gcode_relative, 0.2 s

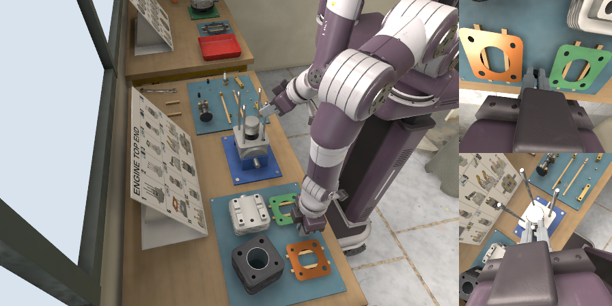R 354 33 230, 43 -47 -77, -74 -68 0, 11. L 318 326 23, 0 0 -100, -4 -100 0, 11. Base. Camera 587 657 787, -12 -65 -75, -98 21 -2

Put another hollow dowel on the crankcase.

T1 G91 G1 X0.7 Y0.0 Z-24.7 A0.3 B0.0 C0.0 S8.5
T2 G91 G1 X0.0 Y0.0 Z0.0 A0.0 B0.0 C0.0 S8.6
